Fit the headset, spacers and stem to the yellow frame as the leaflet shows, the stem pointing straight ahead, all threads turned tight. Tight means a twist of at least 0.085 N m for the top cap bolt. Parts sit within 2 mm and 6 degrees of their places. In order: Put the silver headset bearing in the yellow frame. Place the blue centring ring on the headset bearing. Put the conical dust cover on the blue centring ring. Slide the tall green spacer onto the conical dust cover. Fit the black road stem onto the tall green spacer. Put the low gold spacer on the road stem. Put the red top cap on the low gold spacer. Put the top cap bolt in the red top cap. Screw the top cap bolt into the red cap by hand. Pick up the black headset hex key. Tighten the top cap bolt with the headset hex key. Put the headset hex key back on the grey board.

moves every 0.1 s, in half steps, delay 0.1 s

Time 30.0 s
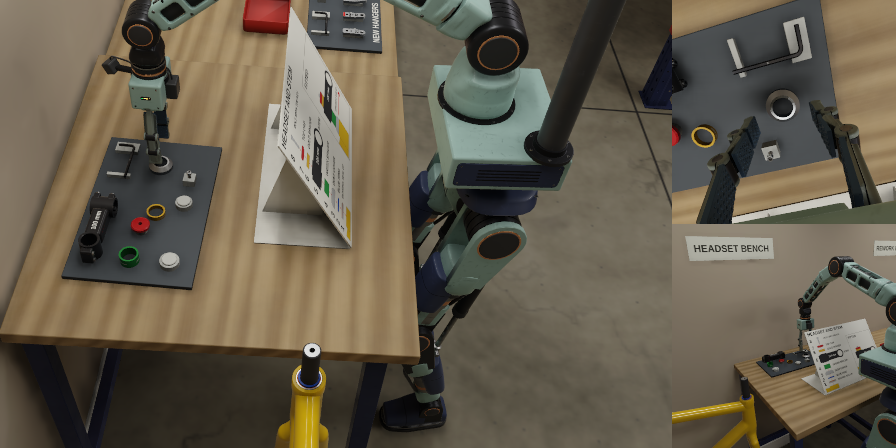C549 R429774535500600500503500600065e502656535

hold
R498516499
R498532499
R499542498
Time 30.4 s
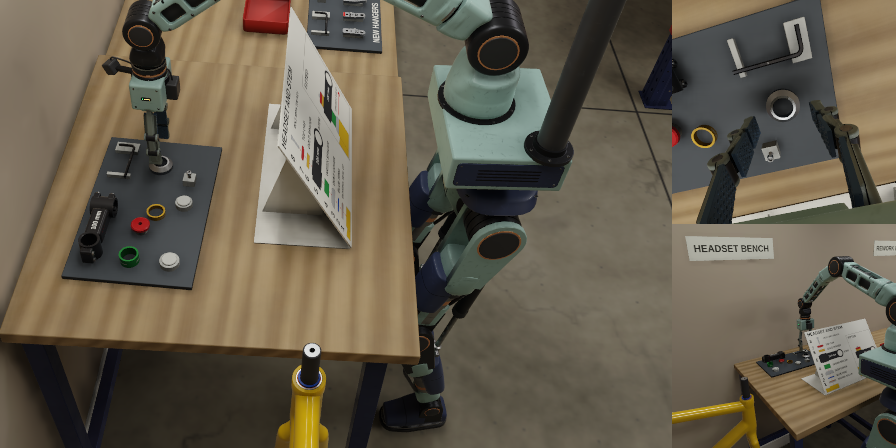C549 R429775535500600500503500600065e502656535

R499538498
R498534499
R498528499
R500516500
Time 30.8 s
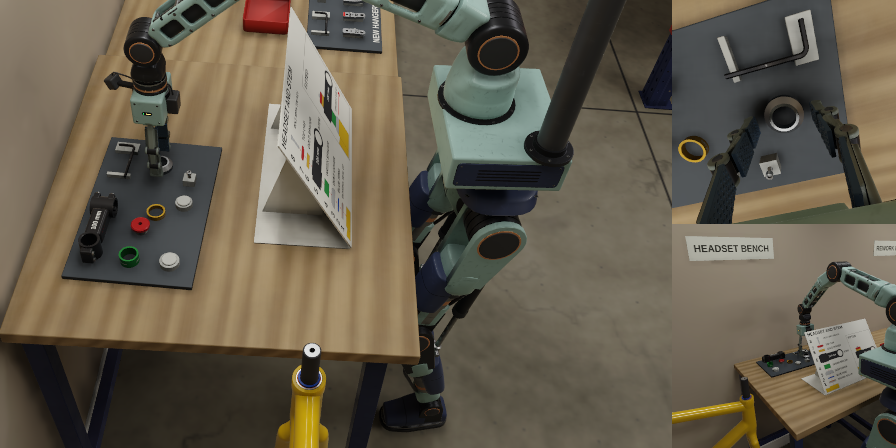C549 R429783534500600500503500600065e500662535

R500504500
hold
hold
R500500500500500500460
